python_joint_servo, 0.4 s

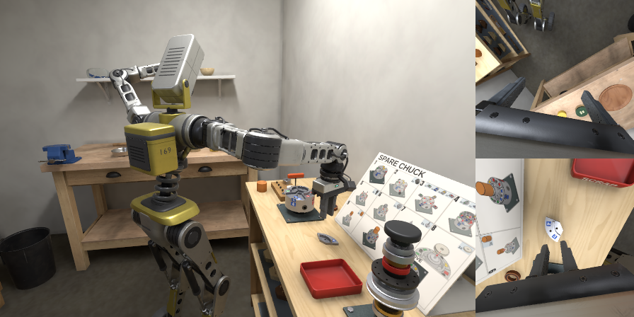R joints 85 120 -96 107 91 -79 -82, 193 -566 100, 1 3 -100, -93 36 0, 23. L joints -3 131 30 102 136 -100 29, 331 316 410, 0 0 -100, 0 100 0, 110. Torso joints 438. Base. Camera -552 -799 509, 74 60 -28, 62 -78 -3
right.servo_j([1.476, 2.094, -1.669, 1.872, 1.592, -1.380, -1.428])
right.gripper.move(0.023)
left.servo_j([-0.061, 2.284, 0.525, 1.783, 2.374, -1.752, 0.511])
left.gripper.move(0.110)
torso.move(0.438)
base.move(0.000, 0.000, 0.000)

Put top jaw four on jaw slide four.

right.servo_j([1.443, 2.049, -1.829, 1.822, 1.537, -1.194, -1.604])
left.servo_j([-0.059, 2.284, 0.525, 1.783, 2.374, -1.753, 0.511])
